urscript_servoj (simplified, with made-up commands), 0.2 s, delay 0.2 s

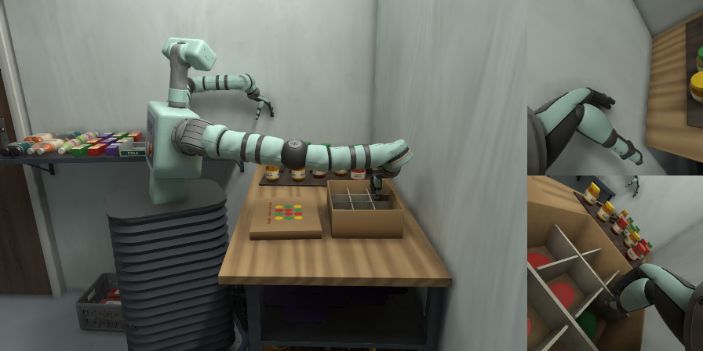R joints 70 57 -32 27 143 -116 -53, 592 -438 55, 1 8 -100, 28 96 8, 0, tips 13 33 105, 18 45 105, 4 43 106. L joints 92 97 -74 104 99 -78 77, 542 421 192, 0 0 -100, -94 -34 0, 81, tips 13 10 103, 18 -89 104, 4 -90 105. Torso joints 210. Base. Camera -169 -1490 546, 32 89 -31, 93 -35 -4
right: servoj([1.2273, 0.9891, -0.5578, 0.4639, 2.4925, -2.0223, -0.9178])
right: rq_move(255)
right: set_thumb([0.013, 0.033, 0.105])
right: set_index([0.018, 0.045, 0.105])
right: set_middle([0.004, 0.043, 0.106])
left: servoj([1.5984, 1.6957, -1.2966, 1.8173, 1.7235, -1.3698, 1.3357])
left: rq_move(0)
left: set_thumb([0.013, 0.010, 0.103])
left: set_index([0.018, -0.089, 0.104])
left: set_middle([0.004, -0.090, 0.105])
set_torso([0.210])
set_base([0.000, 0.000, 0.0000])

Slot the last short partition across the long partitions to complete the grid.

right: servoj([1.2226, 0.9914, -0.5567, 0.4703, 2.4931, -2.0202, -0.9164])
right: rq_move(242)
right: set_thumb([0.013, 0.030, 0.105])
right: set_index([0.018, 0.049, 0.105])
right: set_middle([0.004, 0.046, 0.106])
left: servoj([1.5983, 1.6953, -1.2969, 1.8153, 1.7246, -1.3699, 1.3353])
left: set_middle([0.002, -0.091, 0.105])
set_base([0.000, 0.000, -0.0001])
